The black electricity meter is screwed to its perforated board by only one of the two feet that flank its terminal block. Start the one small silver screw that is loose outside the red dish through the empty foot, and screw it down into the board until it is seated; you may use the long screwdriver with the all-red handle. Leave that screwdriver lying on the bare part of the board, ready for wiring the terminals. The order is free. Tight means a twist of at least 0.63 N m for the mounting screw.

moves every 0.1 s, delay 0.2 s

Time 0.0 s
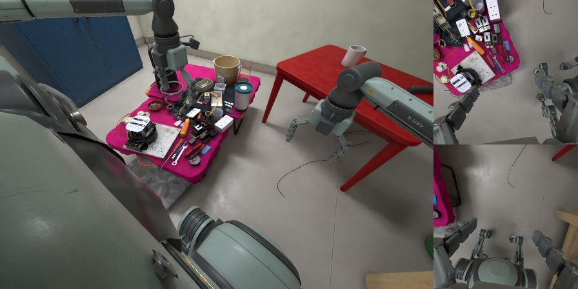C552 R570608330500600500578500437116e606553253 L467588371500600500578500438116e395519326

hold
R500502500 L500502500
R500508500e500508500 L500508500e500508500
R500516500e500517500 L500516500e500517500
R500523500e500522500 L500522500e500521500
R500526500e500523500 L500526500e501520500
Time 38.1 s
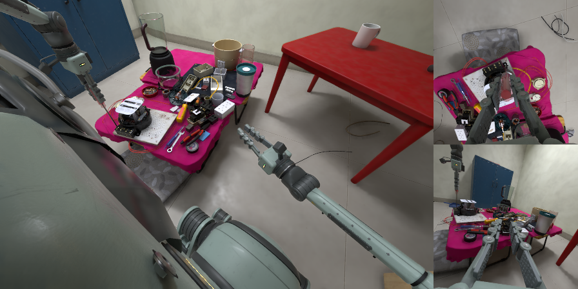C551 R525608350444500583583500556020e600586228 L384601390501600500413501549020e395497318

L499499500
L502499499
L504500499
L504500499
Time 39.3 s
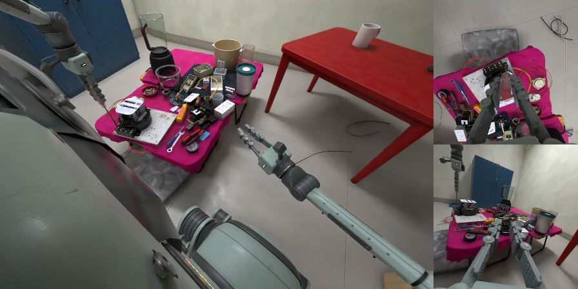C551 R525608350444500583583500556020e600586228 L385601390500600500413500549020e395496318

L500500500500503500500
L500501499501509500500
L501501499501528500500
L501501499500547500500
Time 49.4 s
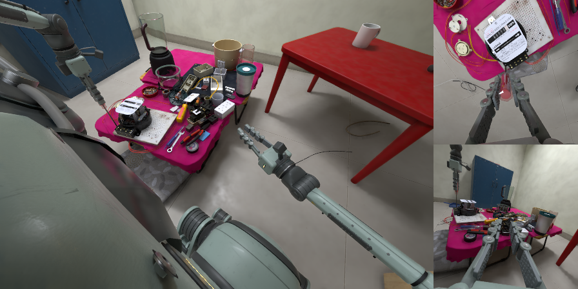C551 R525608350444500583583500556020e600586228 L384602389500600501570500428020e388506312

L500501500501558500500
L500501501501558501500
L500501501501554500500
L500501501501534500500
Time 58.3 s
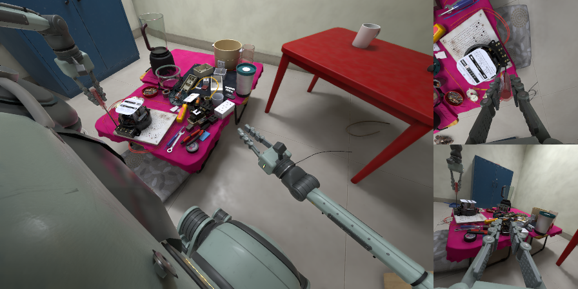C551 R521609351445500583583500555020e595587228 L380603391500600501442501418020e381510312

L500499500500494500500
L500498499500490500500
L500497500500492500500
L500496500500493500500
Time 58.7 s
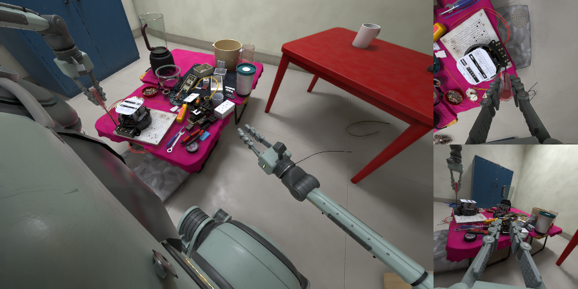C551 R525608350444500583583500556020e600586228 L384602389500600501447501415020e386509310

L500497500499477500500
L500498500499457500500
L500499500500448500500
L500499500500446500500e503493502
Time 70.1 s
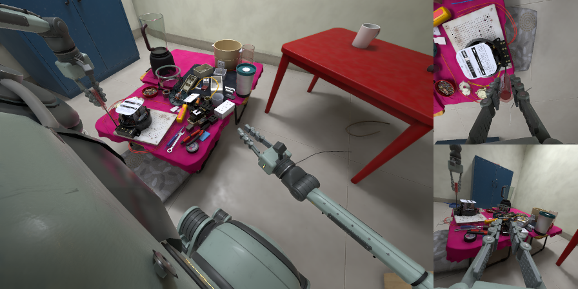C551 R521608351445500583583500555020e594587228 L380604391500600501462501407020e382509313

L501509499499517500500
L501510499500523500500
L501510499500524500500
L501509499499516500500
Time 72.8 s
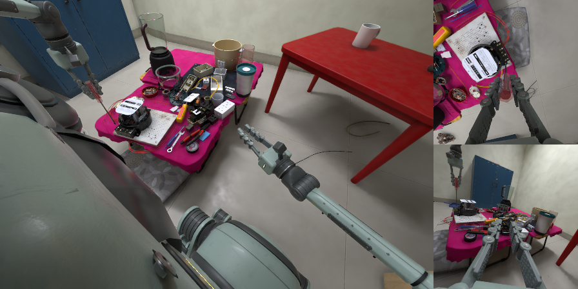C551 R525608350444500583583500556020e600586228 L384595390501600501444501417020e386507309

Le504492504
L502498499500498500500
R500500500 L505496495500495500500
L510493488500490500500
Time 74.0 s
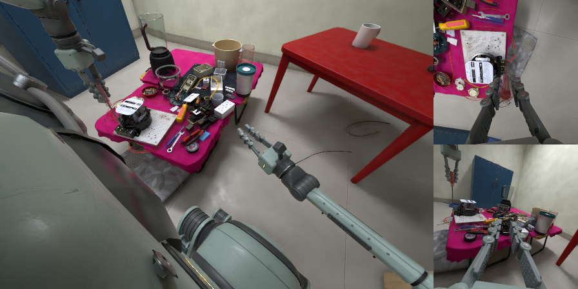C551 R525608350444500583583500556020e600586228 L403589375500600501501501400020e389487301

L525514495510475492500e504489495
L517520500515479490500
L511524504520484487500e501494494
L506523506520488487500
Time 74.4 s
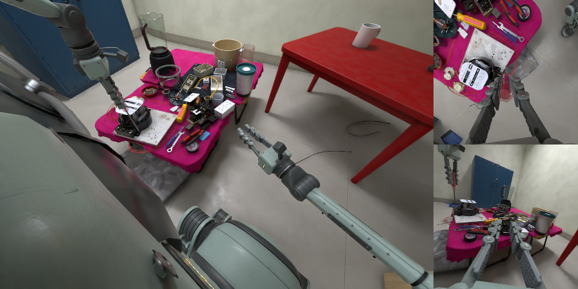C551 R525608350444500583583500556020e600586228 L418593371504599510544507410020e392481300

L503518505516491490500
L503515503513493492500
L503515503512494492500e526491533
L505519504514494488500e515510532
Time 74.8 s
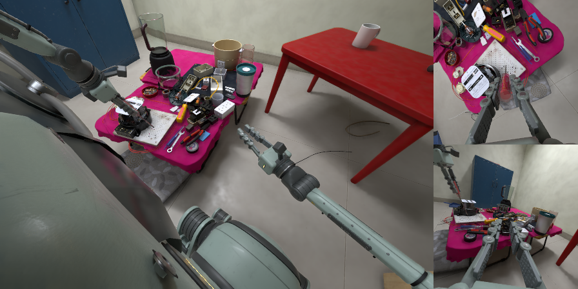C551 R521609351445500583583500555020e595587228 L417603374517591538562520424020e389480302

L503523507519491485500
L504526507522490482500
L503526508522491482500
L505526507521492481500
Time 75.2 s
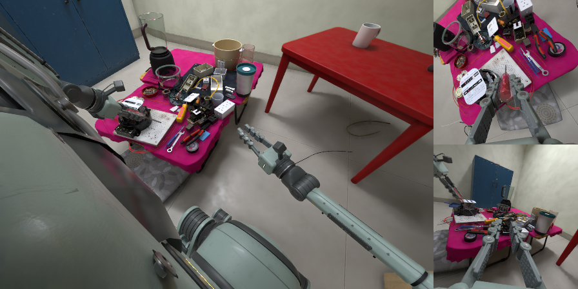C551 R525608350444500583583500556020e600586228 L423611374526576559574523437020e400483314

L505526507521493480500
L505526506521494479500
L505526506520495479500
L504525505517497482500
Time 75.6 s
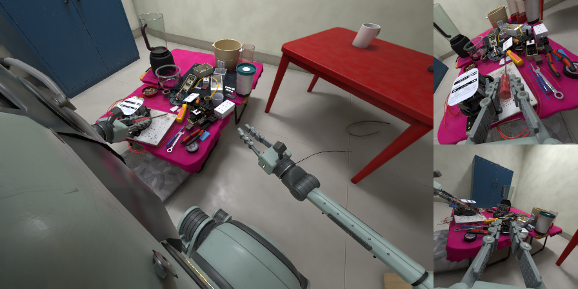C551 R525608350444500583583500556020e600586228 L425623378535543583587517454020e392512321

L504524503514498485500
L502522502509498490500
L502522501505498495500
L500519501
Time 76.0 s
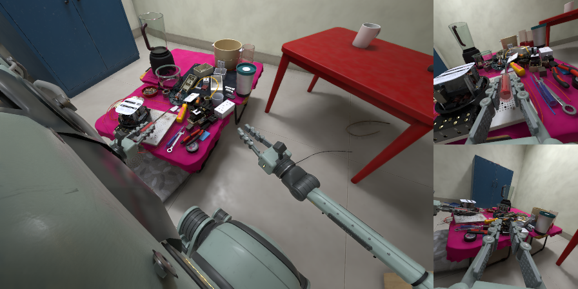C551 R525608350444500583583500556020e600586228 L427634379539509592592503461020e396543323

L500516501
L500511501
L500508500
L500505500500500500500
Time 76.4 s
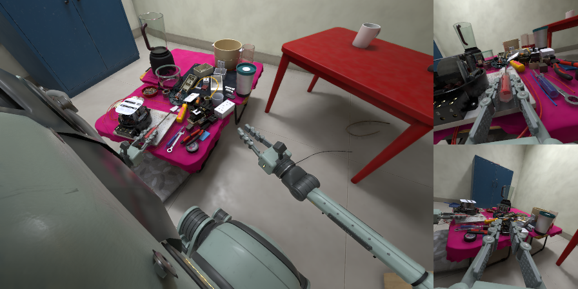C551 R525608350444500583583500556020e600586228 L427642380538503593593500462020e399556321

L500503500
hold
hold
L500502500499500500520
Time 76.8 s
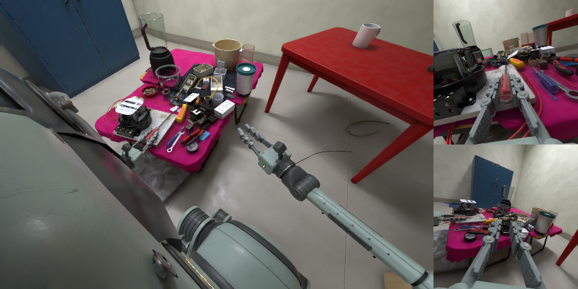C551 R525608350444500583583500556020e600586228 L427645380538503593593500462020e400558321

hold
hold
hold
hold
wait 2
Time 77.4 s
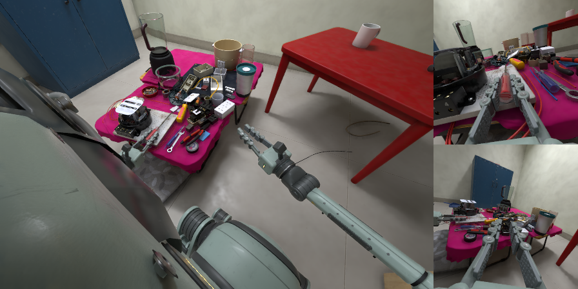C551 R525608350444500583583500556020e600586228 L427645380538503593593500462024e400558320

L500501499
L500500499
L500497499499500501500
L499492499498500501500
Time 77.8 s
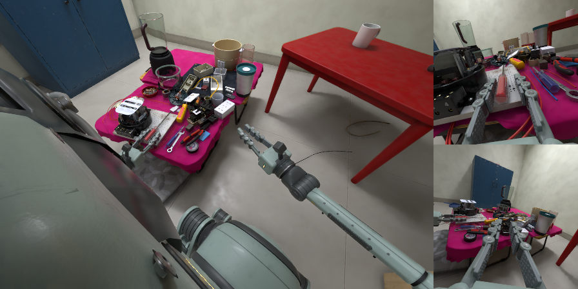C551 R525608350444500583583500556020e600586228 L427645380538503593593500462040e400558321

L499485498497500501500
L499479497495500502500
L498472496492500503500
L497465495490500504500
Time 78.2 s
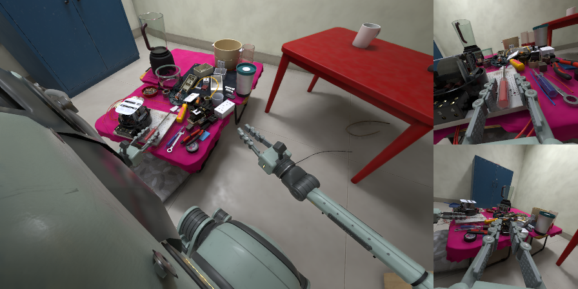C551 R525608350444500583583500556020e600586228 L427640379537507592593500462040e398553321

L497460492488501505500
L496458491487501505500
L496460491487501505500
L497466492488501505500
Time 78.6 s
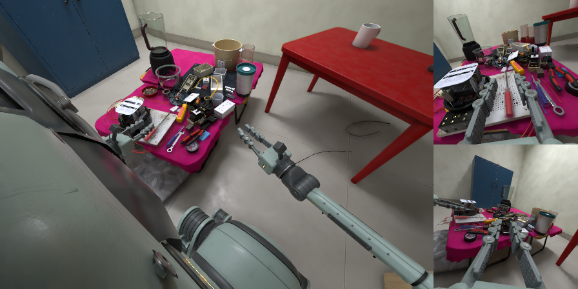C551 R525608350444500583583500556020e600586228 L426625376536525590593500463040e393529323

L498476494492501503500
L499486496496500502500
L499494499498500501500
hold
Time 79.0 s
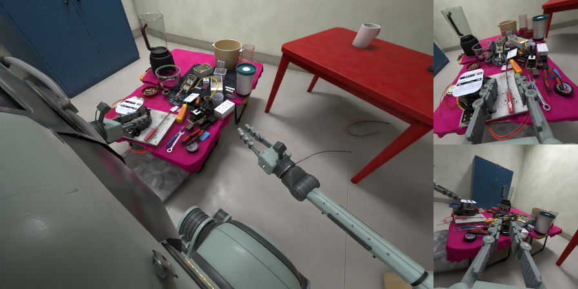C551 R525608350444500583583500556020e600586228 L424612373534541585593500462040e394503319

hold
hold
hold
hold
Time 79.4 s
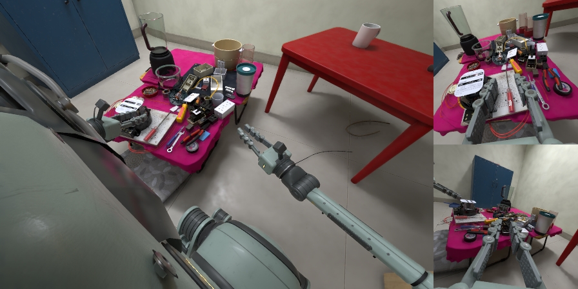C551 R525608350444500583583500556020e600586228 L424611373534542584593500462040e394500319

hold
hold
hold
hold
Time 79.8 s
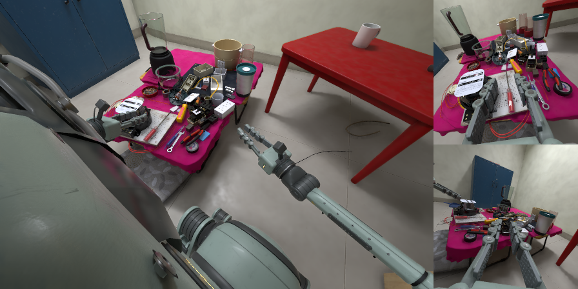C551 R525608350444500583583500556020e600586228 L424611373534542584593500462040e394500319

hold
hold
hold
hold
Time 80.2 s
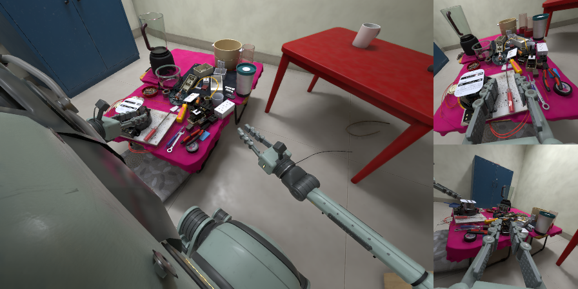C551 R525608350444500583583500556020e600586228 L424611373534542584593500462040e394500319

done
